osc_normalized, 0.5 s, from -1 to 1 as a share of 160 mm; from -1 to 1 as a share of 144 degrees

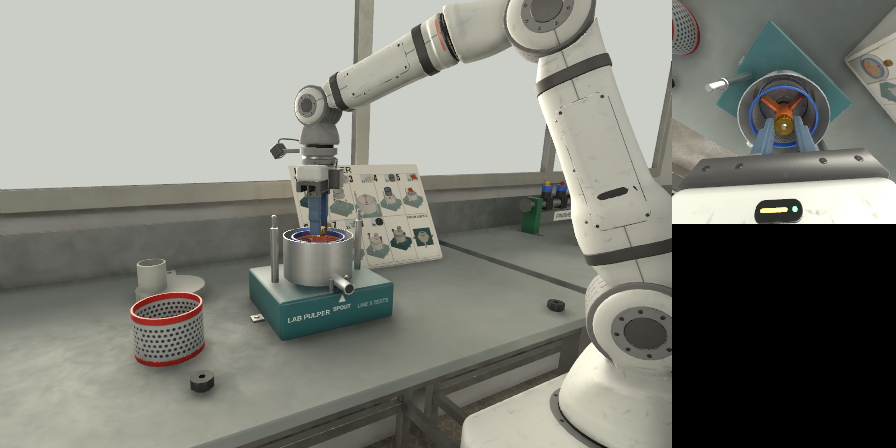R 495 252 168, -1 -1 -100, 71 -71 0, 27. Camera -162 568 332, 86 -46 -21, -47 -88 2

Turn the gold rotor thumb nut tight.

[0.000, 0.000, 0.000, 0.000, 0.000, 0.000, 0.24]
